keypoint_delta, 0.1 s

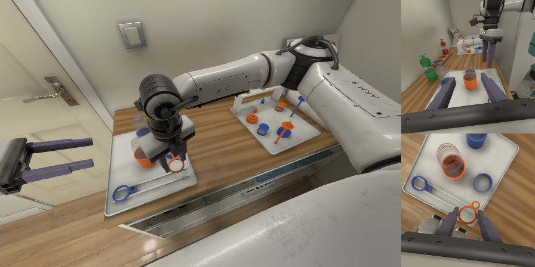R -85 390 218, -6 99 8, 75 0 66, 52. L -321 320 211, 83 32 45, 48 0 -88, 72. Base. Head -20 49. Camera 1341, 0 75 66, 100 0 0

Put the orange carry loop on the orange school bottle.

R475466509499500526516500482 L500500500 B500500500
